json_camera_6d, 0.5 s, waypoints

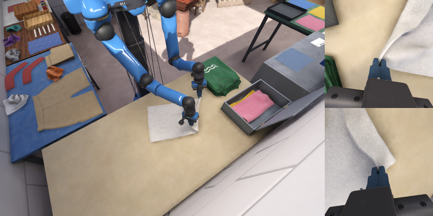R 199 104 992, 23 59 77, 83 29 -48, 4. L 273 -94 1076, 20 72 66, -97 22 6, 3. Base. Camera 1792, -6 -52 -85
{"right": {"position": [0.199, 0.104, 0.992], "rotation": [0.508, -0.752, 0.420, 0.829, 0.294, -0.475], "gripper": 0.004}, "left": {"position": [0.273, -0.094, 1.076], "rotation": [0.101, 0.659, -0.745, -0.975, 0.216, 0.058], "gripper": 0.003}, "base": [0.000, 0.000, 0.000]}

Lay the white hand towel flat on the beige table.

{"right": {"position": [0.173, 0.092, 0.933], "rotation": [0.487, -0.759, 0.431, 0.763, 0.131, -0.633], "gripper": 0.006}, "left": {"position": [0.272, -0.093, 1.032], "rotation": [-0.357, 0.756, -0.549, -0.832, 0.009, 0.554], "gripper": 0.005}, "base": [0.000, 0.000, 0.000]}
